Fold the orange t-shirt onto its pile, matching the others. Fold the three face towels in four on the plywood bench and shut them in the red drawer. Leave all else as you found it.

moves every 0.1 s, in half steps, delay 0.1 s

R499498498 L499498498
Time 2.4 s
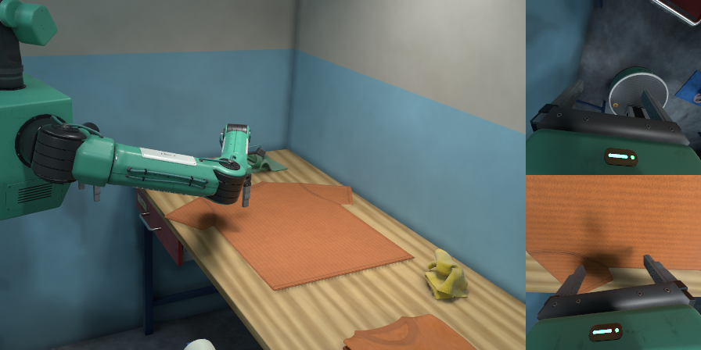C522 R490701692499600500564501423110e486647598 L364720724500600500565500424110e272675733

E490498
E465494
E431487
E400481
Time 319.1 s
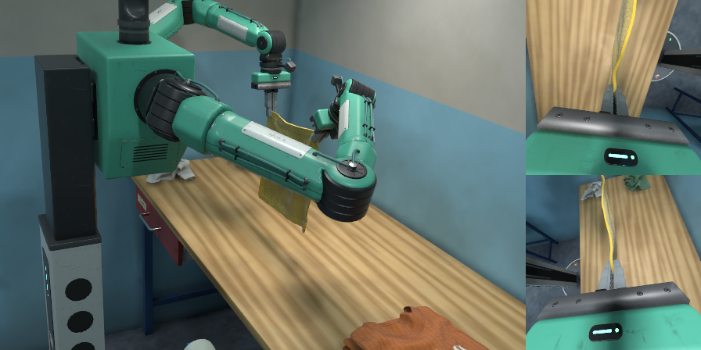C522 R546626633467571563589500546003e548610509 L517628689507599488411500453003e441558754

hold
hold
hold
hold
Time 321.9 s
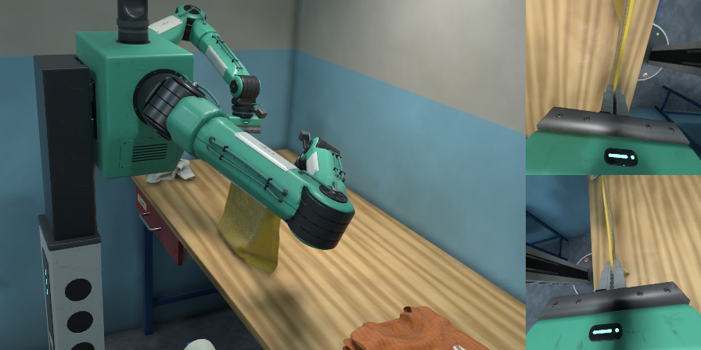C522 R525661621459570559588512546003e536618495 L495662679496598482412488454003e443572756

R529518518494500511500 L530518516494500511500
R528520515494502511500 L528520515494500511500
R528524515495502509500 L527524517495500509500
R528530515496500507500 L527530517496500507500
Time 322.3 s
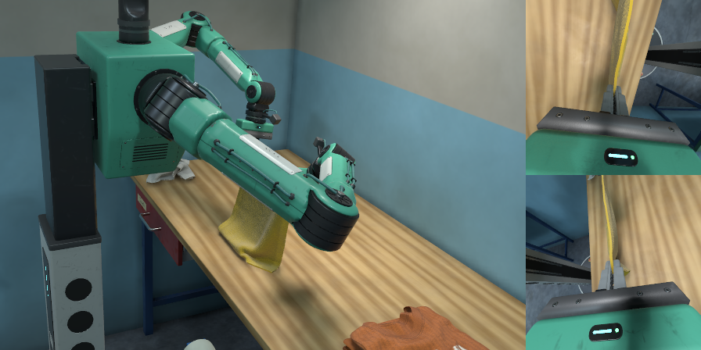C522 R532665625454569556587521545003e540622501 L502666682488597478413479455003e447577755

R528534515495500504500 L530532516497500505500e526520489
R528534515495500504500 L530534516497500505500
R528532515497500505500 L527534517497500505500
R527534517496500507500 L527534517497500505500
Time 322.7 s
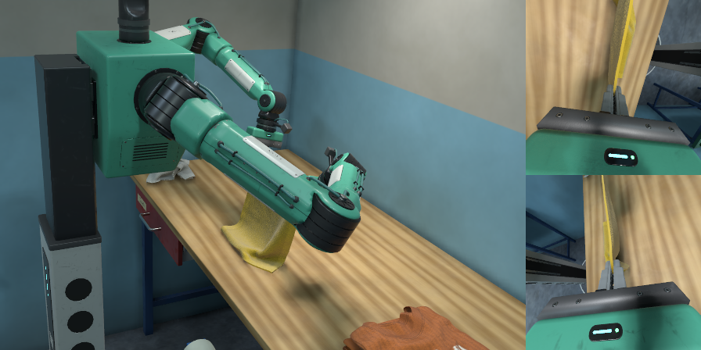C522 R539673628451568554586526545003e541626507 L509674686484596476414474455003e452582753

R528532515496500507500 L528532515497500505500
R528532515497500505500 L528532515497500505500
R527534514 L527532514498500504500
R523534512e509514530 L525534513
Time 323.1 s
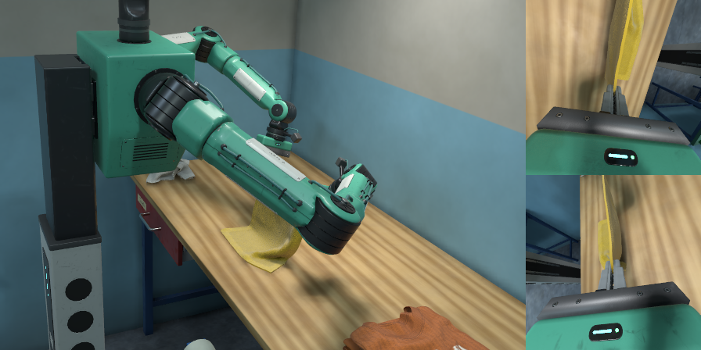C522 R545680632448567553584531544003e543631514 L515681689480594474416470456003e456588751

R522534514e509512530 L523534512e522522484
R524534515 L522534514e522522484
R523534512 L524534515e519524485
R523534512 L523536512e523528483
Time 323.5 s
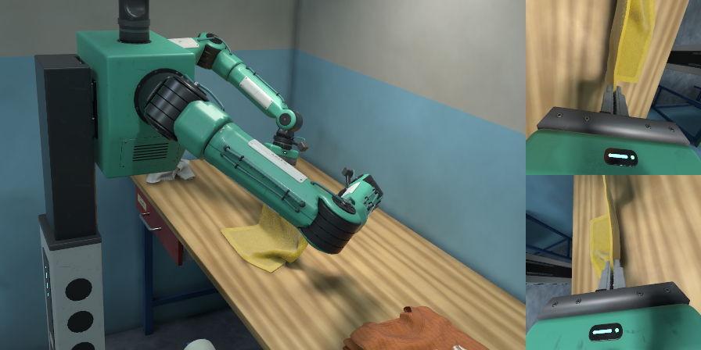C522 R551688635448567553584531544003e544633520 L521689692479594474416469456003e460593749

R523536512 L523536512
R523532512 L523530512
R512518506 L513518509
hold
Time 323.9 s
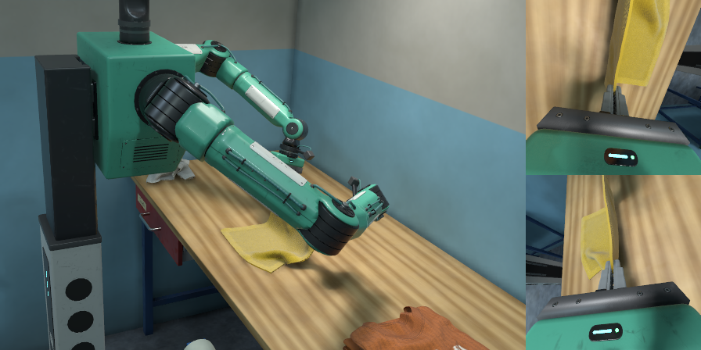C522 R556696637448567553584531544003e545637525 L526696695479594474416469456003e464598746

hold
hold
hold
hold
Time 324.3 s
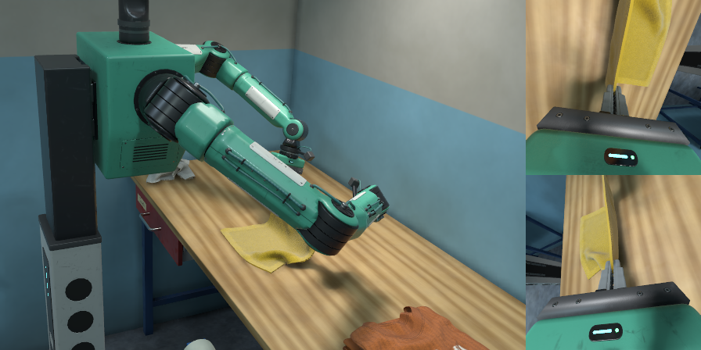C522 R556696637448567553584531544003e545638526 L526697695480594474416470456003e464599745

R499498502
R499498502 L497498501
R499498502
hold
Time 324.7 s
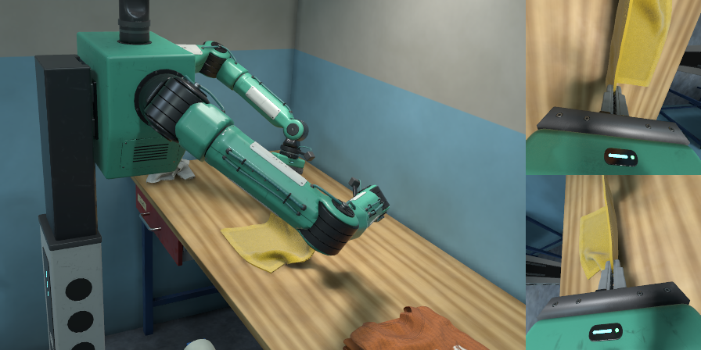C522 R556696638448567553584531544003e545638526 L526697695480594474416470456003e464599745

hold
hold
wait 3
R486480493 L485482494501500498500
R473462486501500498500 L474464489
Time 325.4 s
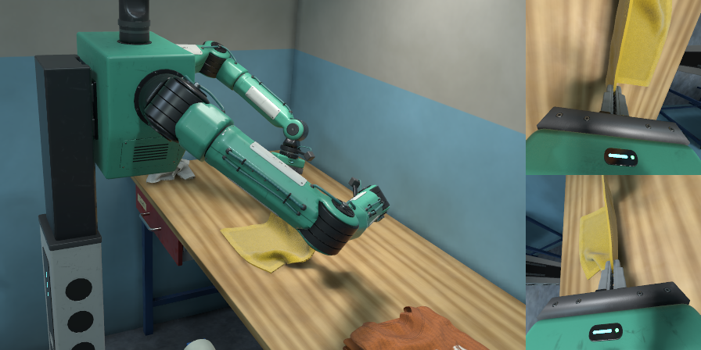C522 R556696638448567553584531544003e545638526 L526696695480594474416470456003e464599745

R467454485503500495500 L467454485502500496500
R467456485503500495500 L468454483502500496500e481466515
R470456484502500496500 L470456484502500496500e485464512
R472456485502500496500 L469458486502500496500
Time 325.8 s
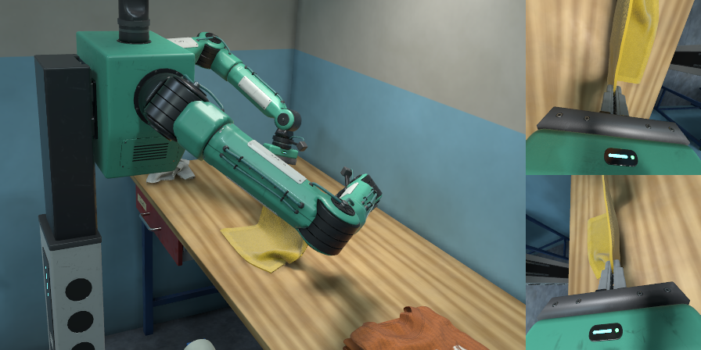C522 R550686634450568554585527544003e544634519 L520687692483595476415473455003e460592749

R471456487502500496500 L469458486502500496500
R471454487502500496500 L469454486502500496500
R471454487502500496500e499476477 L470454484502500496500
R473454486503500495500e499474477 L473452486502500496500
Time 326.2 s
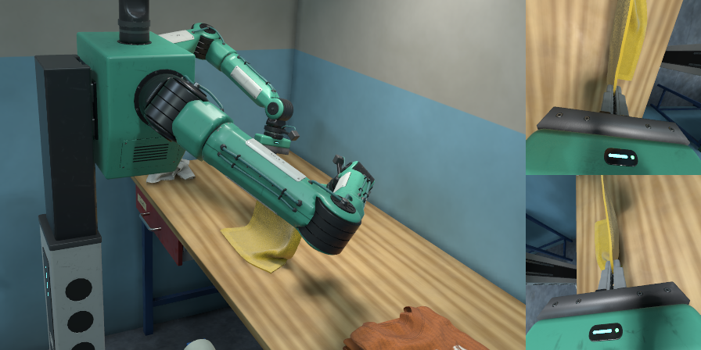C522 R544677631452569555586524545003e543630513 L514678689486596477414477455003e455586752

R473452486505500496500e498476478 L475452487503500495500
R474452489505500496500 L473454488503500495500
R473452488503500495500 L473452488503502495500
R474456489503498495500 L474456489503502495500
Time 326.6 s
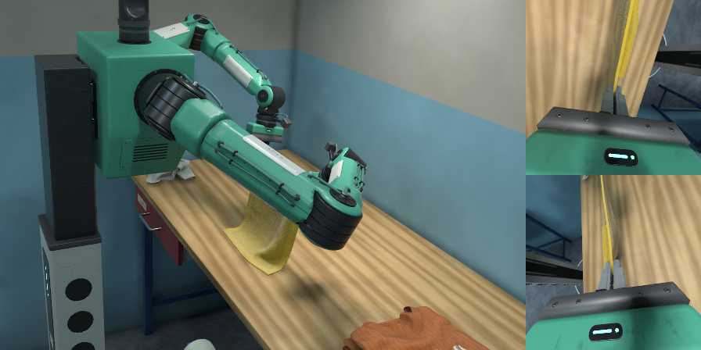C522 R539667629455569557587520545003e542624507 L509668686490597479413481454003e450579754

R484472492 L483472493
hold
hold
hold
